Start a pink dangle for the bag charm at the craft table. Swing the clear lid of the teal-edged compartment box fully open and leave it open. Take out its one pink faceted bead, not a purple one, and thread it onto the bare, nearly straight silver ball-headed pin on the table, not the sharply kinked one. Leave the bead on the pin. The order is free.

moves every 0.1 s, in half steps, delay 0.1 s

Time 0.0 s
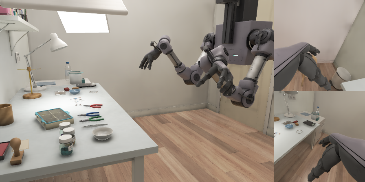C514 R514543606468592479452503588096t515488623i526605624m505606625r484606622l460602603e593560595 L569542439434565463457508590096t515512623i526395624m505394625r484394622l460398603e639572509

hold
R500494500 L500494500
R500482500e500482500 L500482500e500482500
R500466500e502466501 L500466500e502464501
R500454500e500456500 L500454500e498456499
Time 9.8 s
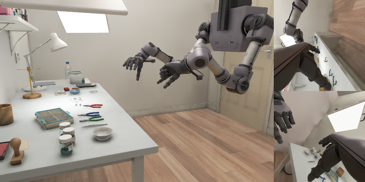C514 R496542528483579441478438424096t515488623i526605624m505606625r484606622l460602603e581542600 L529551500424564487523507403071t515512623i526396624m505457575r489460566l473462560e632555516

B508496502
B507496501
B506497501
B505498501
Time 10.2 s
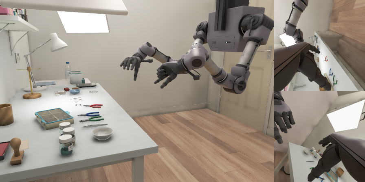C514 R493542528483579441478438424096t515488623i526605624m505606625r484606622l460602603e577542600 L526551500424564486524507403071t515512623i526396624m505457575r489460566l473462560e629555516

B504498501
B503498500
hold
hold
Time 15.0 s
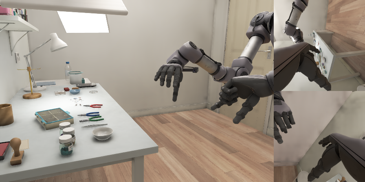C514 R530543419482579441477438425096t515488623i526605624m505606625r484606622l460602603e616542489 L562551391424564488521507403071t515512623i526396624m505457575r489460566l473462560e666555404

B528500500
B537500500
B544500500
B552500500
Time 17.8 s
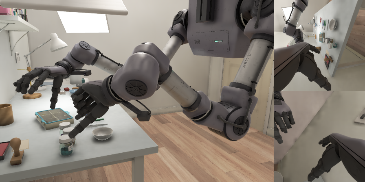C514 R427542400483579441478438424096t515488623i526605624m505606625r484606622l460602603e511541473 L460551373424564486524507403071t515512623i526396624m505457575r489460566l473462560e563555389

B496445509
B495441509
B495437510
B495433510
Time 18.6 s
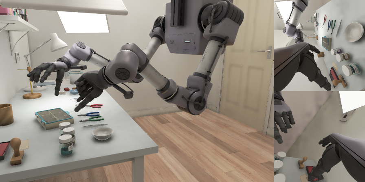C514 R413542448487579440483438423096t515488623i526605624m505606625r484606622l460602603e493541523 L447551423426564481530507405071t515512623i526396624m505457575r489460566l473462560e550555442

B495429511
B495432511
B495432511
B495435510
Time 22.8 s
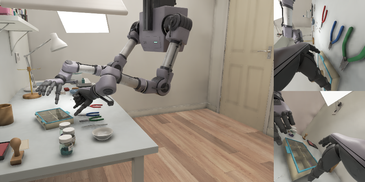C514 R388573503492579439490438422096t515488623i526605624m505606625r484606622l460602603e460542593 L423582484427564475538507408071t515512623i526396624m505457575r489460566l473462560e530558519

R497532479 L485534493
R499526486 L484526491
R501516490 L482514490
R504512493 L482508490
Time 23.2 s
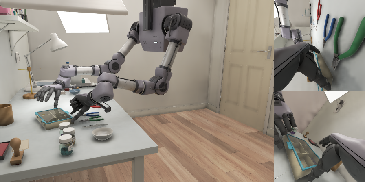C514 R387579500492579439490438422096t515488623i526605624m505606625r484606622l460602603e457539591 L420588482427564475538507408071t515512623i526396624m505457575r489460566l473462560e527557517

R505506494 L482504493
R505504494 L486500498
R505502494 L489500504
R505500494 L492500506
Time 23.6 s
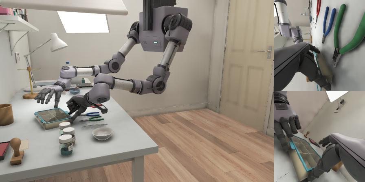C514 R388580498492579439490438422096t514487623i526605624m505606625r484606622l460602603e457539590 L416589482427564475538507408072t515513623i526396624m505457575r489460566l473462560e524555516

R507500492 L493500508
R508500491 L493500508
R508500491t503503501 L492500509t500496501
R507502492t505505502 L492500509t500494502
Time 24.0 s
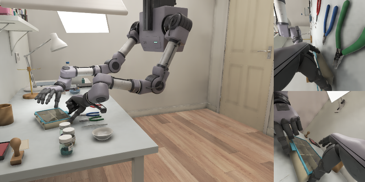C514 R389580497492579439491439422096t511483621i526605624m505606625r484606622l460602603e458539589 L415589483428564475538507408076t516518621i526396624m505457575r489460566l473462560e523555517

R505502494t506507503 L495500509t499492503
Rt507508503 L496500507t499491503
Rt508510504 Lt499489504
Rt510511505 Lt499486505
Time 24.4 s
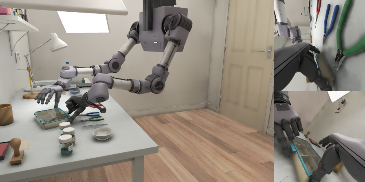C514 R389580497492579439491439421096t510482620i526605624m505606625r484606622l460602603e458538589 L415589483428564474538507408077t515518621i526396624m505457575r489460566l473462560e523555518

Rt511512505 Lt499485505
Rt511514505 Lt499485505
Rt512514506 Lt500484505
R509502492t512515506 L493500508504498501500t500484505
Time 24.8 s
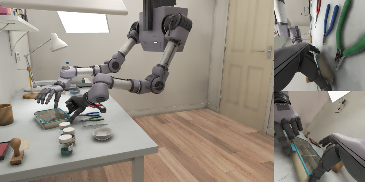C514 R389580497492579440492439421096t511484621i526605624m505606625r484606622l460602603e458538589 L415589483428564474538506408075t515516622i526396624m505457575r489460566l473462560e523555518

R511502491t513515505 L491498508507496504500
R512504489t514516505 L489498509511494509500t500484504
R512506489t515517506 L489496509515492513500t499483505
Rt515518506 L491494508520494517500t500482505
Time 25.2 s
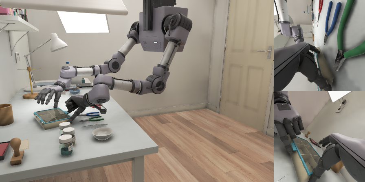C514 R389580497491579440492439421096t511486621i526605624m505606625r484606622l460602603e457538589 L415588483425561476542517411075t512516621i526397625m505457575r489460566l473462560e525556517

Rt516517505 L493490505521496518500t502481505i500499500
R515506489497502495500t517514504 L493488505518498516500i500498500
R515506489 L492490506514498512500t506479506
Rt518515504 L493496508t504479505
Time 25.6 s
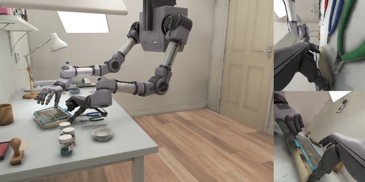C514 R389580497491580440493440420096t512485622i526605624m505606625r484606622l460602603e457538589 L415587482420557480542528414074t514515622i526395624m505457575r489460566l473462560e528556514

Rt518516504 L494498510506500502500
Rt518517504 Lt504478506
Rt517518504
Rt517519505 Lt504477506
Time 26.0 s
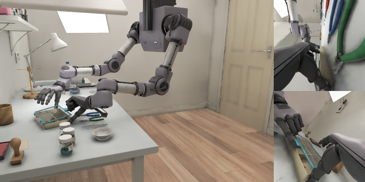C514 R389580497491580440493440420096t514484622i526605624m505606625r484606622l460602603e457538589 L415587482420557480542529414074t515515622i526395625m505457575r489460566l473462560e528556514

Rt517520505 Lt503476506
Rt518521505
Rt518522505 Lt503476506
hold
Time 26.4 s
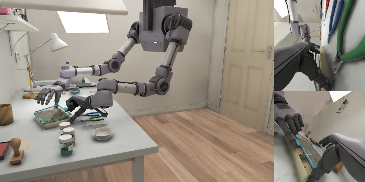C514 R389580497491580441493440420096t514484622i526605624m505606625r484606622l460602603e457538589 L415587482420557480542529414072t516514622i526396625m505457575r489460566l473462560e529556514

Rt518523505 Lt503476506
Rt518524505 Lt502475506
hold
Rt518525505 L490498512t502476505
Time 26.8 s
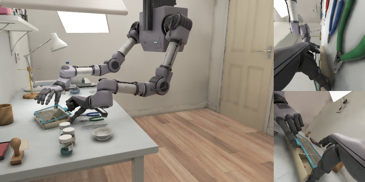C514 R389580498491580441493440420096t514485622i526605624m505606625r484606622l460602603e457538589 L415587482420557480542528414071t516512623i526396625m505457575r489460566l473462560e529556514

Lt502479505
Rt518526505
Lt502480505
Rt518526505
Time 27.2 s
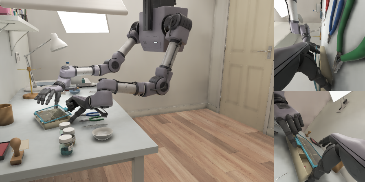C514 R389580498491580441493440420096t514486622i526605624m505606625r484606622l460602603e457538589 L415587482420557480542529414072t515514622i526396625m505457575r489460566l473462560e529556514

hold
Rt518527505 Lt501480505
hold
Rt518526505
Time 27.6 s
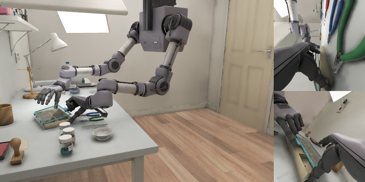C514 R389581498491580441493440420096t514488623i526605624m505606625r484606622l460602603e457538589 L415587482420557480542529414073t515515622i526396625m505457575r489460566l473462560e529556514

hold
hold
hold
hold
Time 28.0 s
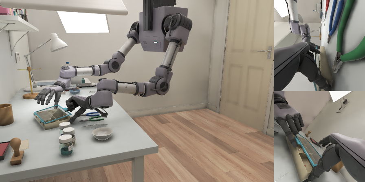C514 R389581498491580441493440420096t514489623i526605624m505606625r484606622l460602603e457538589 L415587482420557480542529414074t515516622i526396625m505457575r489460566l473462560e529556514

Rt518524504 Lt502478505
hold
Rt517523504 Lt502477506
Lt502476506
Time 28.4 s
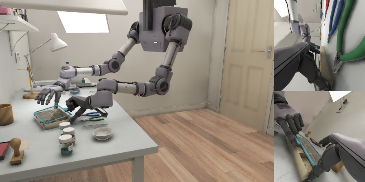C514 R389581498491580441493440420096t515489624i526605624m505606625r484606622l460602603e457538589 L415587482420557480542529414075t514517621i526396625m505457575r489460566l473462560e529556514

Rt517522504 Lt502474506
Rt517522504 Lt503473506
hold
Lt503474506
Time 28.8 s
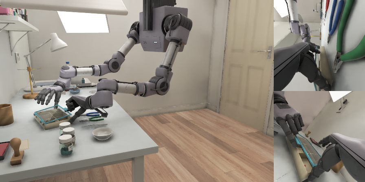C514 R389581498491580441493440420096t515488623i526605624m505606625r484606622l460602603e457538589 L415587482420557480542528414073t515515622i526396625m505457575r489460566l473462560e529556514

Rt517522504 Lt503473506
hold
Lt502472506
Lt502473505
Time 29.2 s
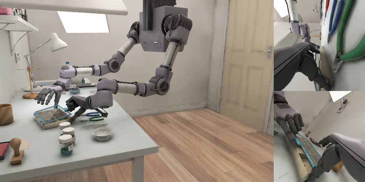C514 R388581498491580441493440420096t514487623i526605624m505606625r484606622l460602603e457538589 L415587482420557480542528414072t515513623i526396625m505457575r489460566l473462560e529556514

hold
hold
Rt517524504
hold
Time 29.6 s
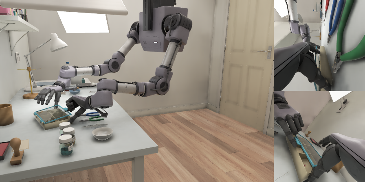C514 R388581498491580441493440420096t515487623i526605624m505606625r484606622l460602603e457538589 L415587482420557480542528414072t515513623i526396625m505457575r489460566l473462560e529556514

hold
hold
Lt503475505
hold
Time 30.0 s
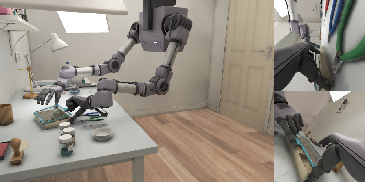C514 R388581498491580441493440420096t515487623i526605624m505606625r484606622l460602603e457538589 L415587482420557480542528414072t515513623i526396625m505457575r489460566l473462560e529556514

hold
Lt502476505
hold
Lt502476505
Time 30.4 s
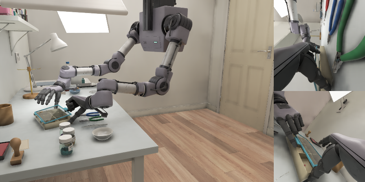C514 R389581498491580441493440420096t515488623i526605624m505606625r484606622l460602603e457538589 L415587482420557480542528414072t515514622i526396625m505457575r489460566l473462560e529556514

Rt517524505
Lt502476505
Rt517523505 Lt502477505
hold
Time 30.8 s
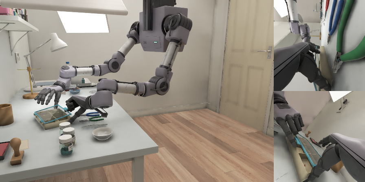C514 R389581498491580441493440420096t515488623i526605624m505606625r484606622l460602603e457538589 L415587482420557480542528414073t515515622i526396625m505457575r489460566l473462560e529556514

hold
hold
Rt517522504 Lt502477505
hold
